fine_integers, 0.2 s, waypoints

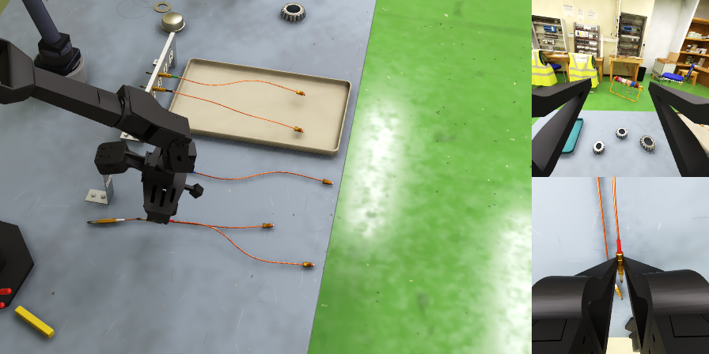R 326 -295 36, -21 -5 -98, 24 -97 0, 7. L 264 476 270, 100 2 0, 2 -100 4, 66. Camera 757 -1155 1169, -19 65 -74, 95 30 2
32599,-29495,3566,30810,3698,-3309,672,26371,47630,26992,22047,683,22095,6600

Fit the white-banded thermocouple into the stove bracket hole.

32573,-29551,1919,30770,3759,-3357,182,26373,47610,27014,22028,681,22090,6600
